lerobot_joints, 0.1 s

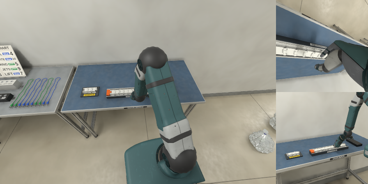R joints -11 45 124 -32 -137, 600 66 965, 93 -25 -28, -11 54 -84, 19, tips 15 23 125, 15 71 126, 7 43 74. Torso joints 768. Base. Camera 13 159 1713, 60 -12 -79, -19 -98 0
{"j1.pos": -10.6, "j2.pos": 44.8, "j3.pos": 123.9, "j4.pos": -32.4, "j5.pos": -136.8, "grip.pos": 20, "thumb_x.pos": 14.8, "thumb_y.pos": 23.2, "thumb_z.pos": 124.6, "index_x.pos": 15.0, "index_y.pos": 71.3, "index_z.pos": 125.5, "middle_x.pos": 6.7, "middle_y.pos": 43.2, "middle_z.pos": 74.1, "t1.pos": 768.1, "forward.pos": 0.0, "left.pos": 0.0, "turn_left.pos": 0.0}

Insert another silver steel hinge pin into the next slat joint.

{"j1.pos": -4.8, "j2.pos": 42.4, "j3.pos": 120.3, "j4.pos": -26.4, "j5.pos": -113.6, "grip.pos": 20, "thumb_x.pos": 14.9, "thumb_y.pos": 22.8, "thumb_z.pos": 124.6, "index_x.pos": 14.8, "index_y.pos": 70.5, "index_z.pos": 125.3, "middle_x.pos": 6.6, "middle_y.pos": 42.8, "middle_z.pos": 73.7, "t1.pos": 768.0, "forward.pos": 0.0, "left.pos": 0.0, "turn_left.pos": 0.0}
